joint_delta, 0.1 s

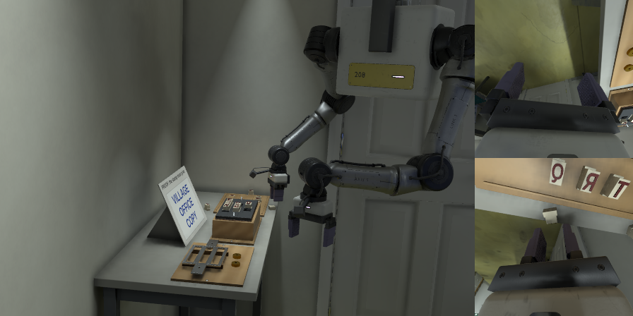R joints -61 10 31 95 45 -48 -3, -108 -481 43, 0 0 -100, -61 -79 0, 32. L joints 21 -1 -42 79 14 -96 41, 449 -2 138, 0 0 -100, 0 -100 0, 94. Torso joints 598. Base. Camera 1644 666 612, -78 -60 -19, -62 79 3

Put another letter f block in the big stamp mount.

R502499499498497500501500 B500500500
